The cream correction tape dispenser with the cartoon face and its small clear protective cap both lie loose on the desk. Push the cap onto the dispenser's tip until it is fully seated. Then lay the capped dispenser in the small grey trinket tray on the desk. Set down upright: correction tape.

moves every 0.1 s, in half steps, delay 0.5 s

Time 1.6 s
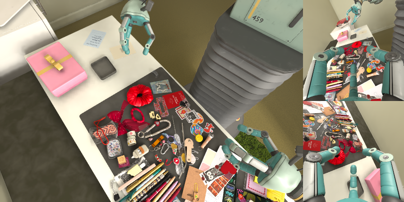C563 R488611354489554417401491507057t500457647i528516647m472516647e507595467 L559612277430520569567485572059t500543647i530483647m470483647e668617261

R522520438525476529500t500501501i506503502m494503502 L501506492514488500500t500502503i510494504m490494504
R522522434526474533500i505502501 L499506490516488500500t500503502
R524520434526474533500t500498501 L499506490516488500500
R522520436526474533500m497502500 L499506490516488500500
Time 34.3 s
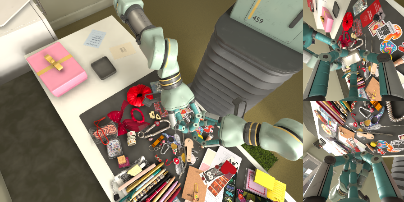C563 R532626291537573443564524573008t500490644i512505645m488505645e488573385 L541632295430563534571553547031t500524646i521490645m480489645e656606255

Ri468485474m531485474
Rt500525483i467486473m532485473
R519514506 L491492491
R521516509 L489490491
R525518509 L487488488
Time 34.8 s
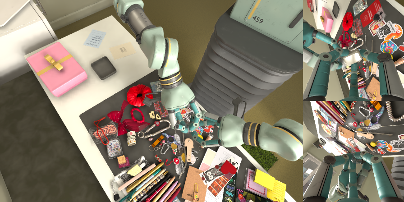C563 R532626292537573443564524573008t500489645i512503645m488504645e488573386 L541632295430563534571553547031t500526646i521492645m480491645e655606255

R527520511 L485486488
R529522512 L484486486
R531522512 L482484486
R533522512
L484484486
hold
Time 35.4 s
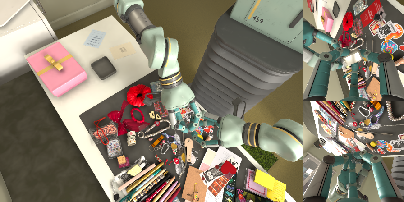C563 R532626292537573442564524572008t500488644i513502644m489502644e488574386 L541632295430563534571553547032t500527646i522494645m480492645e655606255

R531522510
hold
hold
R531524510 L482482484
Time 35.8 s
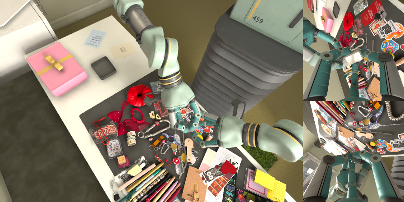C563 R533626292538572442565524572009t500487645i513501644m489500644e488574386 L540632295430563534571554546032t500529647i522497644m480494644e655606255

R533524512
R535526512 L480480483
R537526514 L480480483
hold
R537526512 L480480483
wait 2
R533524510 L484482484
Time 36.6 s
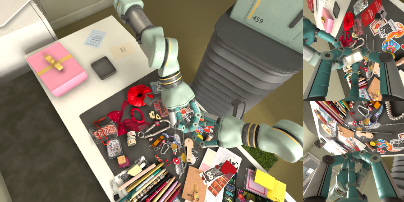C563 R533626293538572442565524572009t500486645i512500644m488500644e488574387 L540632294430563535571554546032t500530647i522498644m480495644e655606255

R531522508 L488484486
R527520507 L489486489
R524518505 L491488491
R520516504 L495492493
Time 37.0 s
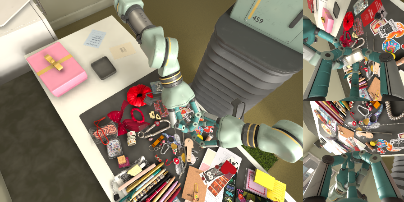C563 R533626293538572442565524572010t500486645i513499644m489499644e488575387 L540632294430563535571554545033t500531647i522500644m480496644e654606255

R518514502 L497494494
R514512502 L498496496
R510508499 L500496496
R508506499 L502498498
R504504498i466487472m532486471 L506500499
